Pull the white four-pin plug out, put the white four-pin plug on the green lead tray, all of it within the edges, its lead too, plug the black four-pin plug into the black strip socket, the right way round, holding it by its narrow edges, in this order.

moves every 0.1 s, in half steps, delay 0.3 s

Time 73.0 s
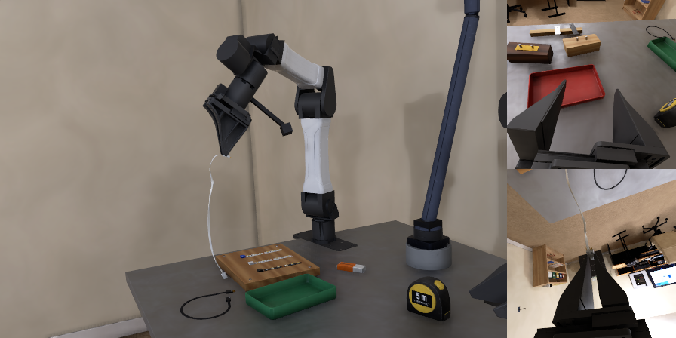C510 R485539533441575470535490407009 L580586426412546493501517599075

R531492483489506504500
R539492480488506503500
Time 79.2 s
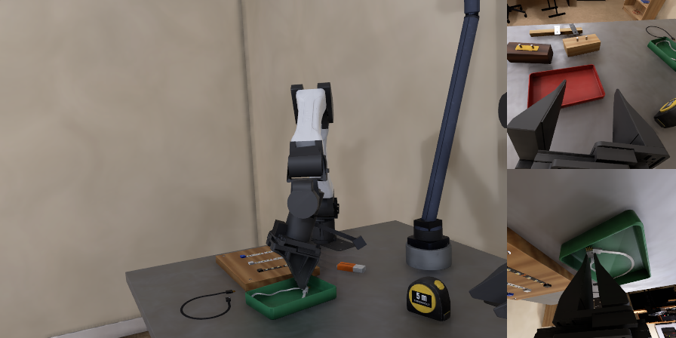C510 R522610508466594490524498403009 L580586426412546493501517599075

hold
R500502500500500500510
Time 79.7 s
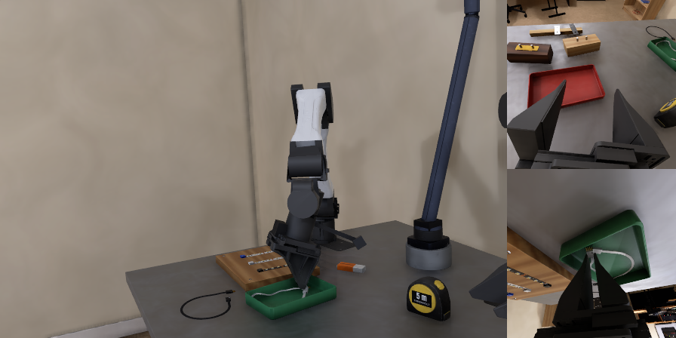C510 R522610508466594490524498403010 L580586426412546493501517599075

hold
hold
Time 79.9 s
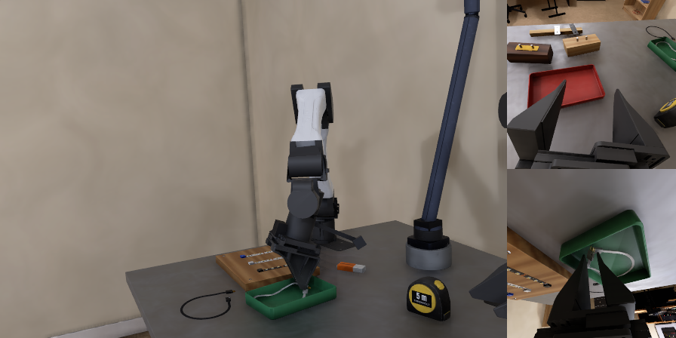C510 R522610508466594490524498403017 L580586426412546493501517599075

hold
hold
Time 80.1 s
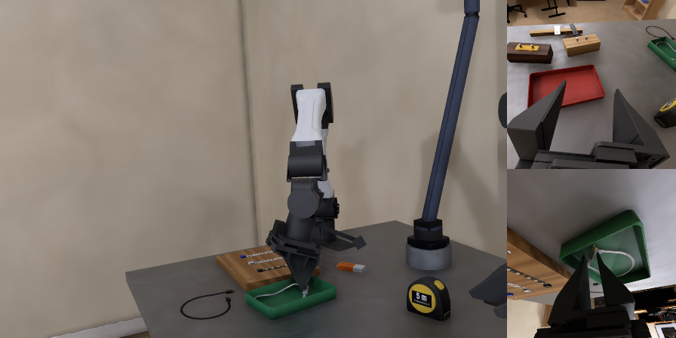C510 R522610508466594490524498403017 L580586426412546493501517599075

R503484499503500499500
R500466496
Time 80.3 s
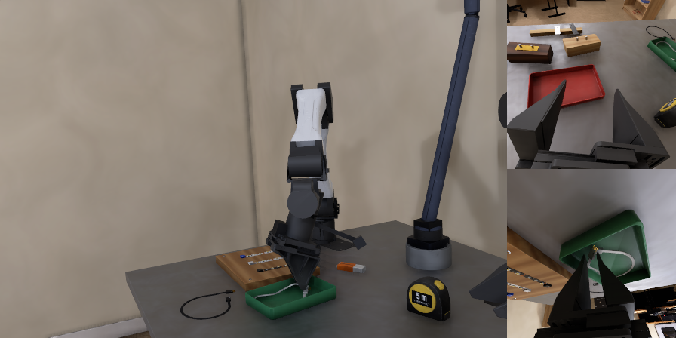C510 R522610508466594490524498403017 L580586426412546493501517599075

R480438496500500500500
R456424500499498502505
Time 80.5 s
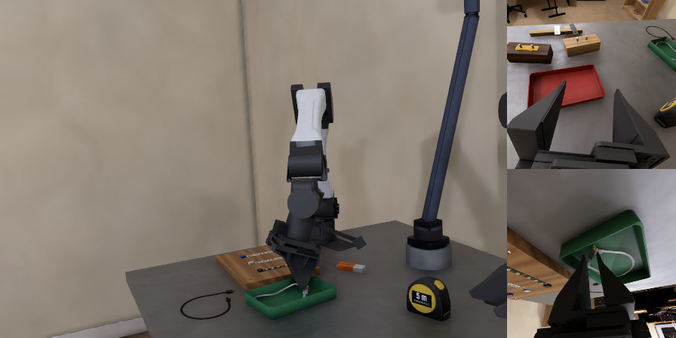C510 R522610508466594490524498403017 L580586426412546493501517599075

R424438508497498503500
R402468514497498503508
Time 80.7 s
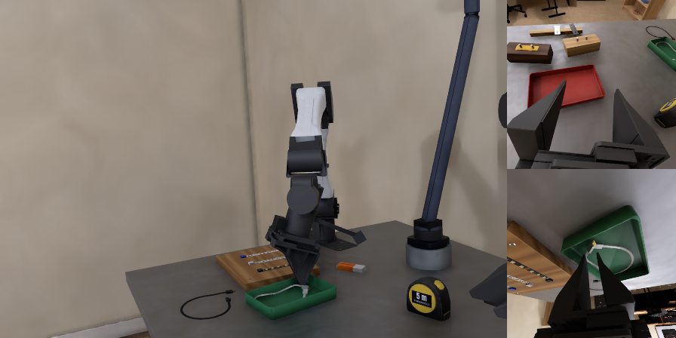C510 R522606508467594492524500403017 L580586426412546493501517599075

R387488518
R382492514
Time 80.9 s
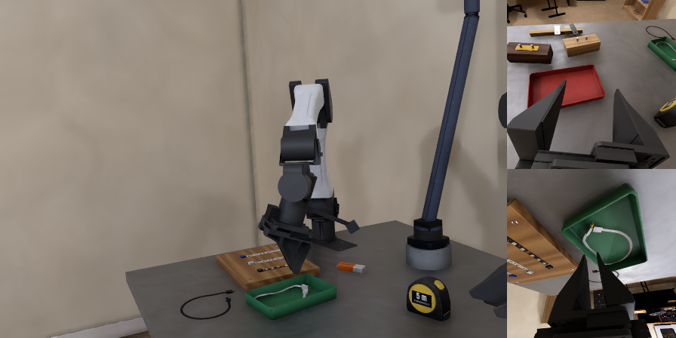C510 R516599509466594492524501403022 L580586426412546493501517599075

R388510512496498500500
R399530512497498501500
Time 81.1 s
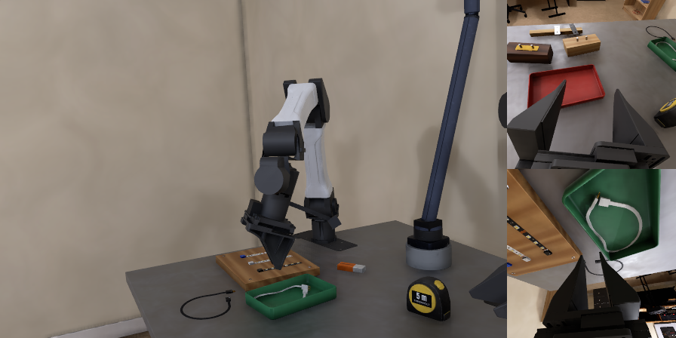C510 R506598511465593492525501403025 L580586426412546493501517599075

R421538511
R443534506
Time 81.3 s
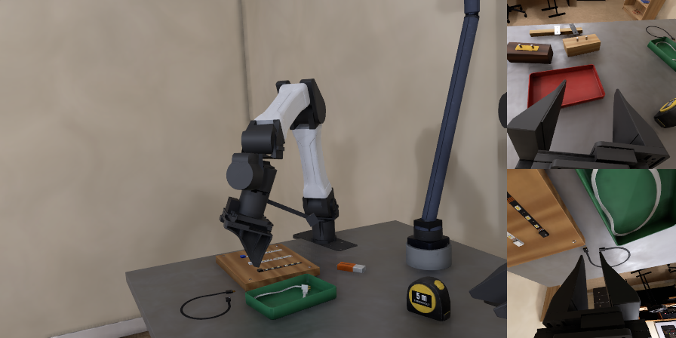C510 R495597513465593491525500403025 L580586426412546493501517599075

R468518499
R483506495
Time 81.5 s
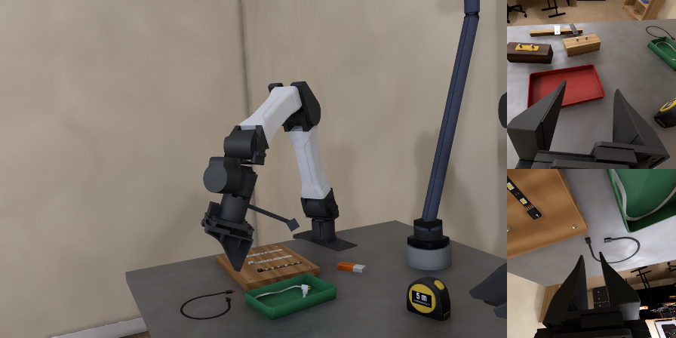C510 R486600514464593490526499403025 L580586426412546493501517599075

hold
hold
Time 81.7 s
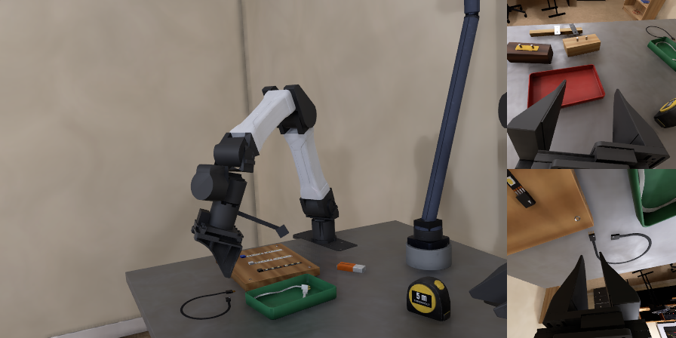C510 R481604515465593490525500403025 L580586426412546493501517599075

R499518493498498499496
R501532492
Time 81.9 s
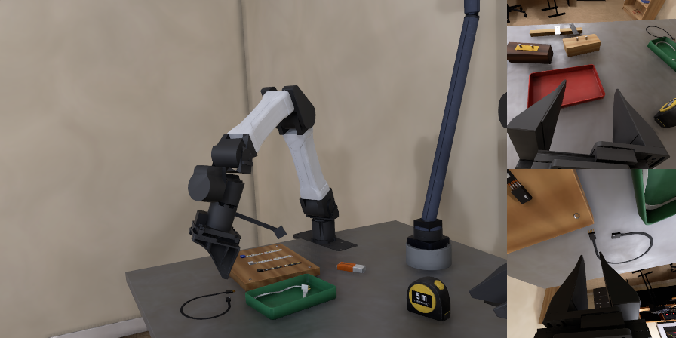C510 R481603515464593490525500403025 L580586426412546493501517599075

R502542495501498498500
R506544501
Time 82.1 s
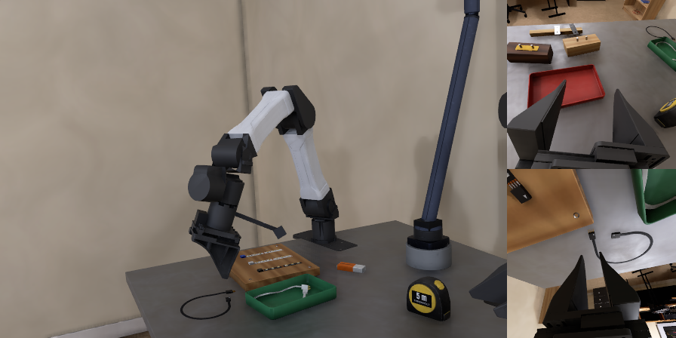C510 R481604515464593490525500403023 L580586426412546493501517599075

R508542501502496495500
R508536501
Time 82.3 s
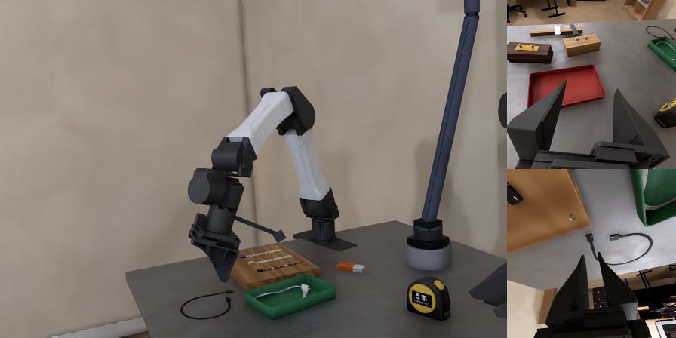C510 R480606514464593489526498403021 L580586426412546493501517599075

R507528499
R506524501
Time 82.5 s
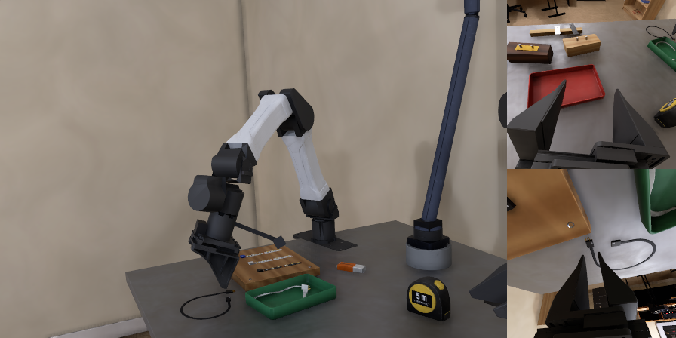C510 R480609514464593489526499403021 L580586426412546493501517599075

hold
hold
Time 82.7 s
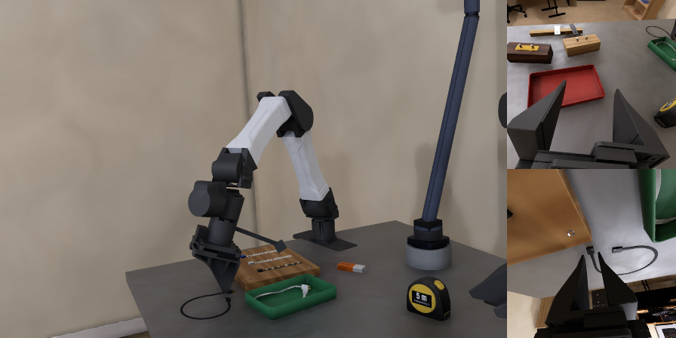C510 R481612514465593489527499404021 L580586426412546493501517599075

R506518501503498499494
hold
hold
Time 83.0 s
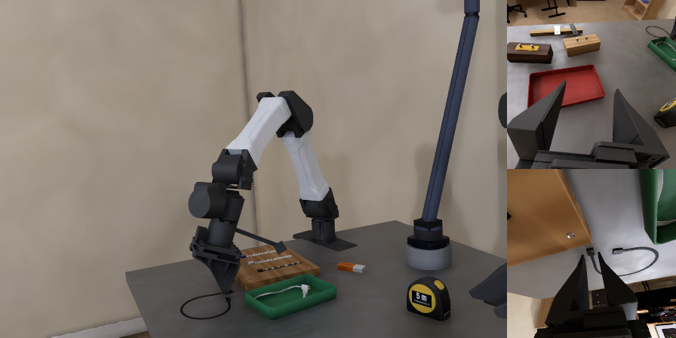C510 R481612514465593489527499404021 L580586426412546493501517599075

R506520501502498496496
hold
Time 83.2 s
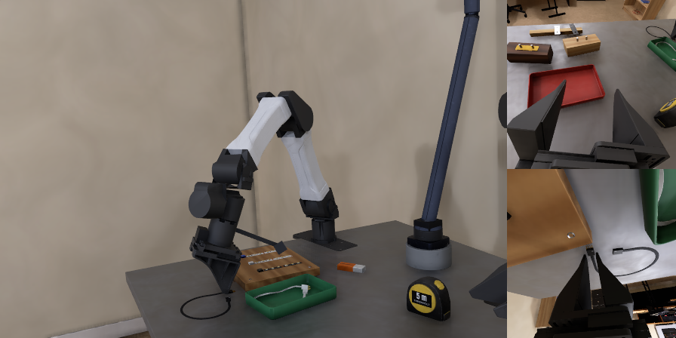C510 R481612514465593489527499404015 L580586426412546493501517599075

hold
hold
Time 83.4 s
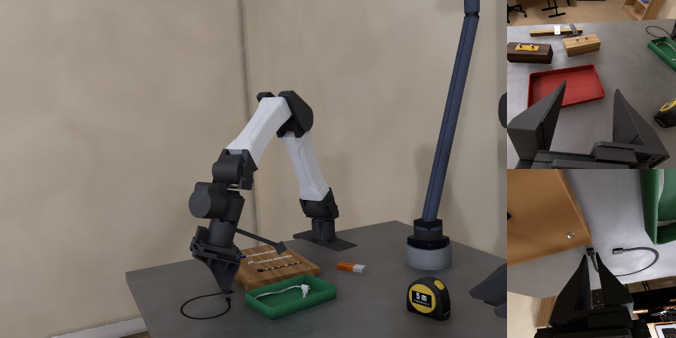C510 R481612514465593489527499404011 L580586426412546493501517599075

R505518502502498496489
hold
hold
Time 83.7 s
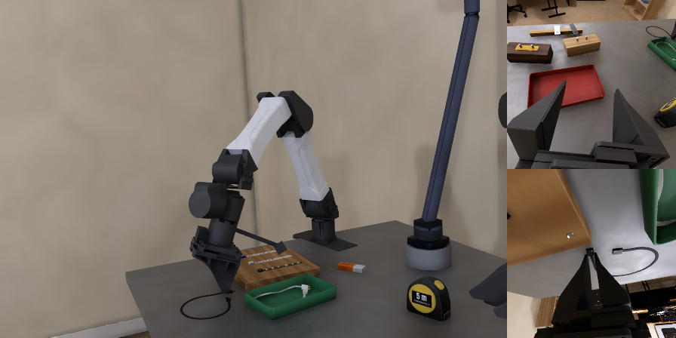C510 R481612514465593489527499404011 L580586426412546493501517599075

hold
R507502505503496499500
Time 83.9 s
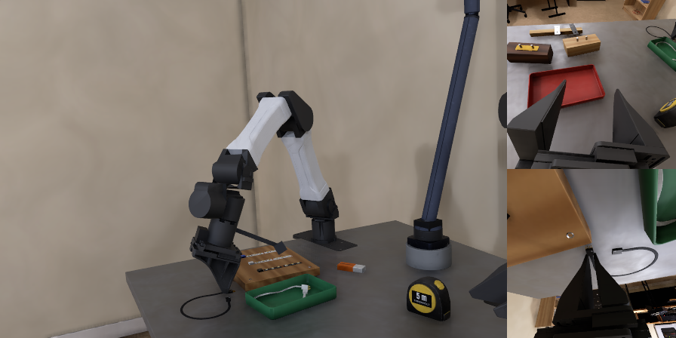C510 R481612514465593489527499404009 L580586426412546493501517599075

R507480510502494501500
R512456523499490502500
R516436533497486507500
R523448547496486509500
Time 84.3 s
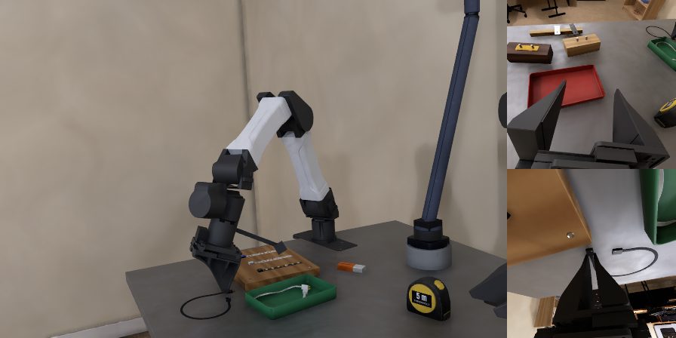C510 R481612514465593489528499404009 L580586426412546493501517599075

R526478555497488507500
R530506550498492505500
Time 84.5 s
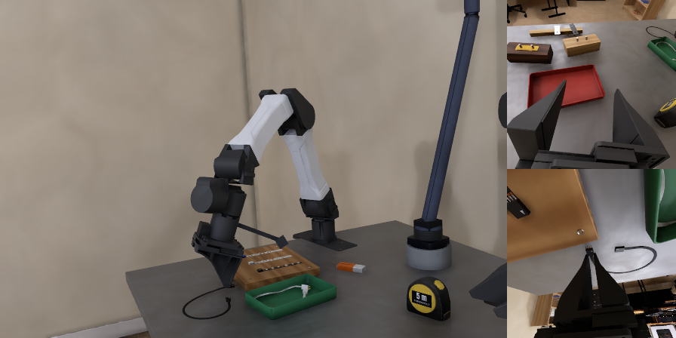C510 R482608517465593488531500405009 L580586426412546493501517599075

R529514534498494505500
R526512520496494505500
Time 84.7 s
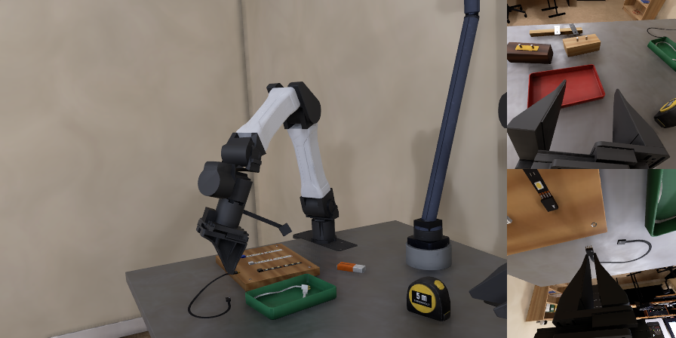C510 R484603521462591485536500407009 L580586426412546493501517599075

R524508510496494505500
hold
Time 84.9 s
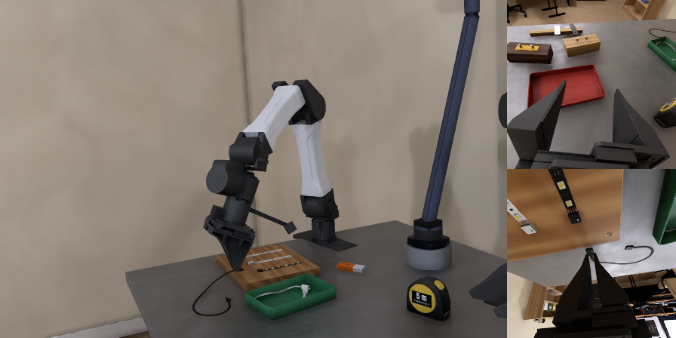C510 R487604525461591484538500408009 L580586426412546493501517599075

R506500501
hold
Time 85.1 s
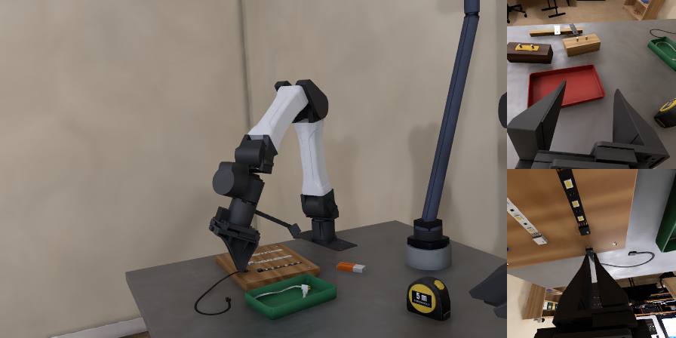C510 R490606527461590483539499408009 L580586426412546493501517599075

hold
hold
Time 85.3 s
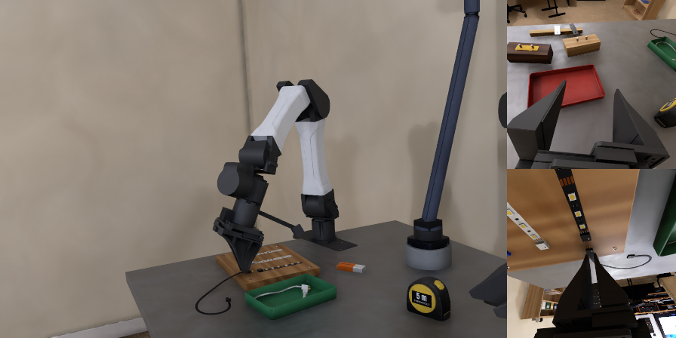C510 R491606527461590482540499409009 L580586426412546493501517599075

R504498500
R508498501
R508498501
R506498501498500504500
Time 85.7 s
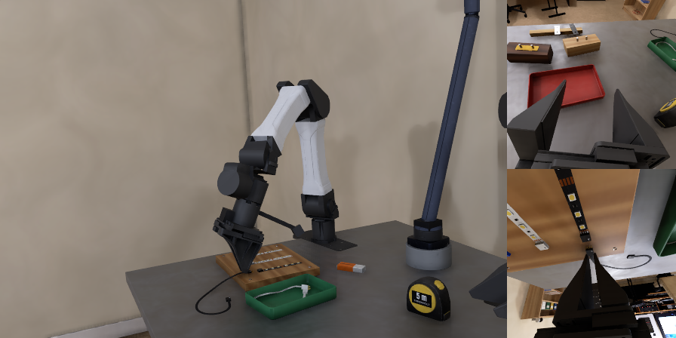C510 R491607528461590482540499409009 L580586426412546493501517599075

hold
R503498499
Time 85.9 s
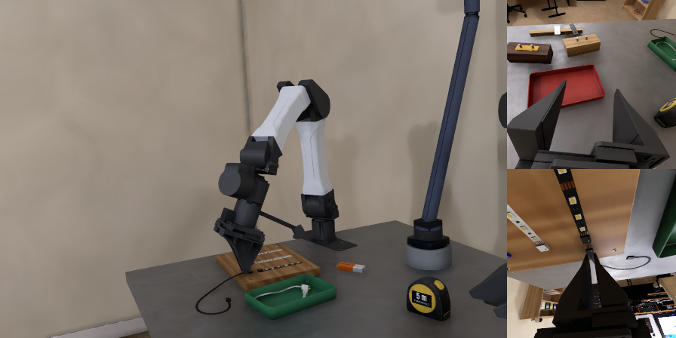C510 R492607528461590482541499409009 L580586426412546493501517599075

hold
hold
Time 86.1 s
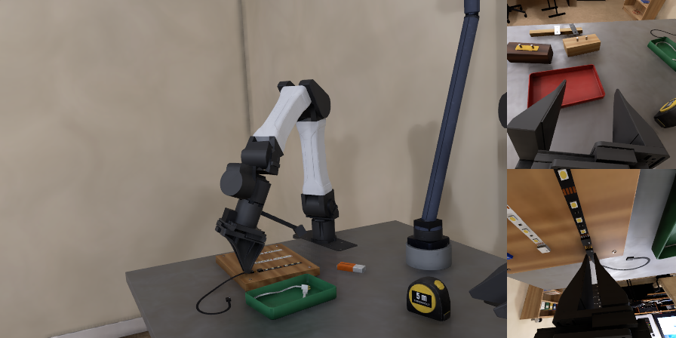C510 R493607528461590482541499409009 L580586426412546493501517599075

hold
R502500501499500502500
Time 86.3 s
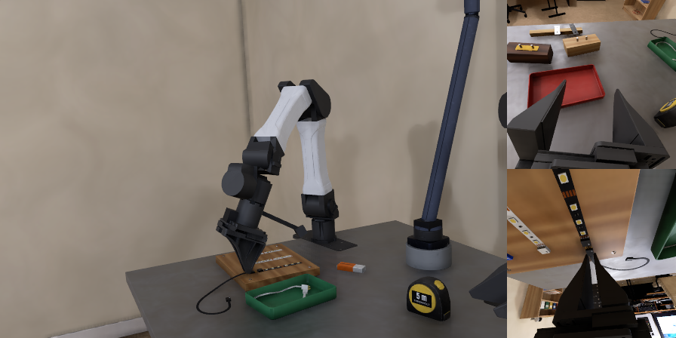C510 R493607528460590481541499409009 L580586426412546493501517599075

R508502506503500499500
R523510517505498493500
R539518530510496487500
R544520535514496484500
R547524536516496483500
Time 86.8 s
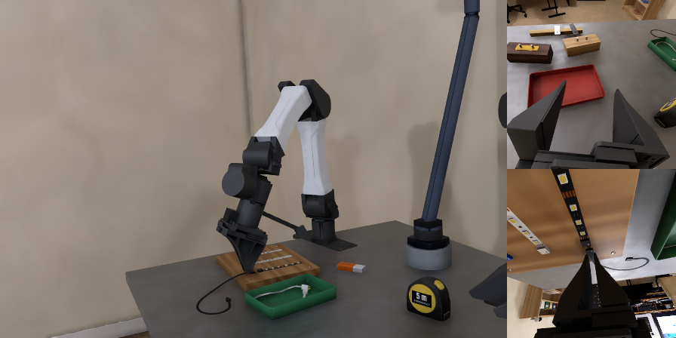C510 R493607528461590481541499409009 L580586426412546493501517599075

R547522538
hold
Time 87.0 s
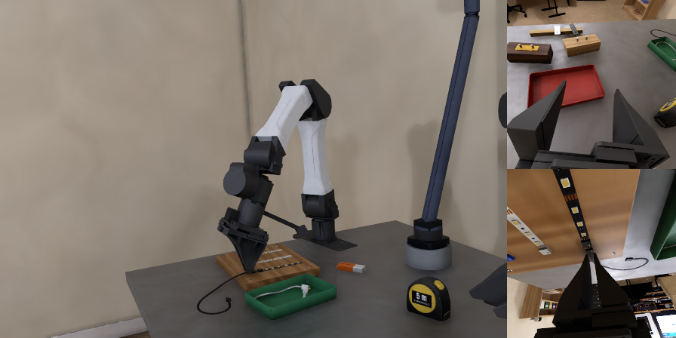C510 R494607528461590481542499409009 L580586426412546493501517599075

R546524535515496480500
hold
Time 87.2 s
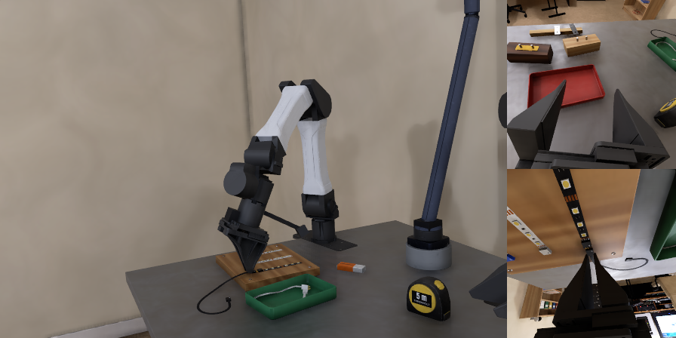C510 R494607528461590481542499409009 L580586426412546493501517599075

hold
R574528556527494464500
R605532579537492446500
R640532603546490431500
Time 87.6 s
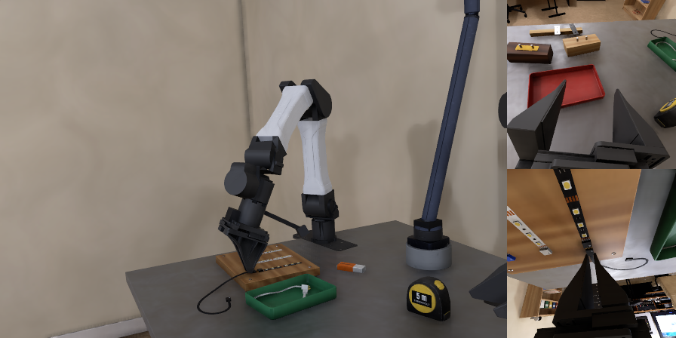C510 R494607528461590481542499409009 L580586426412546493501517599075

R676530632556488418500
R703522655565488406500
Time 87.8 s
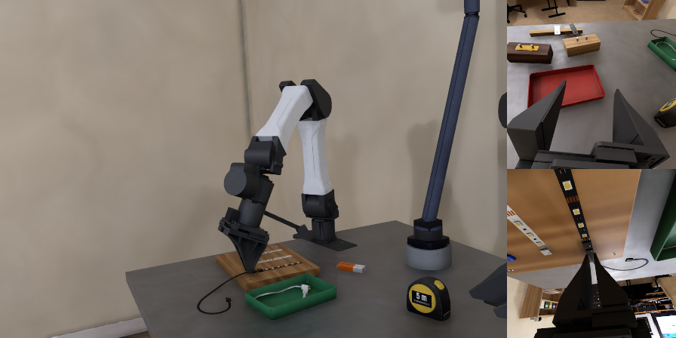C510 R495607529463591482542499409009 L580586426412546493501517599075

R723516673574490397500
R727512679575490395500
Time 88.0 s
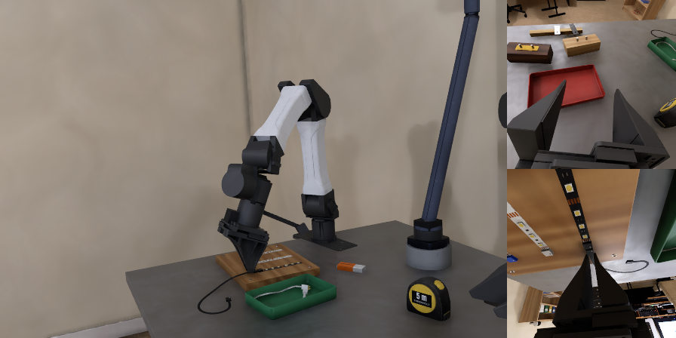C510 R496608529466593483542499409009 L580586426412546493501517599075

R719512673573490399500
R680518642558490418500
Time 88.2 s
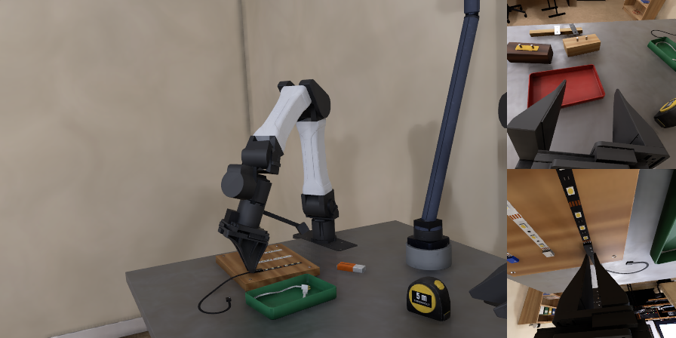C510 R497608529467593484542499409009 L580586426412546493501517599075

R631524604542492440500
R582518562525494463500
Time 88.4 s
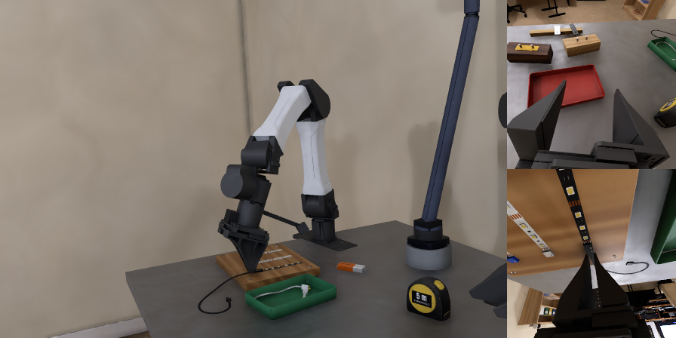C510 R497608529468593484542499409009 L580586426412546493501517599075

R533510523511498485500
R497500497501500498500
R472488479492502509500
R469486476492502509500
R476488476
R488494482494500504500
R500498491498498499500
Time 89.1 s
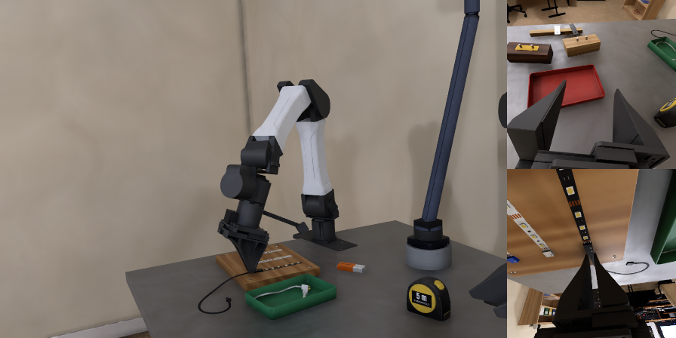C510 R494607529465592484541500409009 L580586426412546493501517599075

R501498494
R499498493498500499500
hold
hold
R501498494498500499514
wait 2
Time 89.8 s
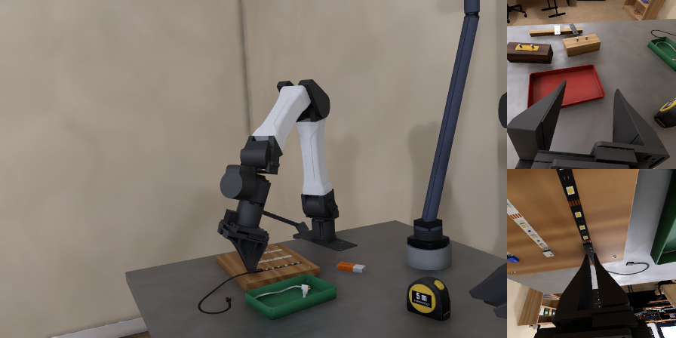C510 R495607529466593484541500409009 L580586426412546493501517599075

hold
R500488496
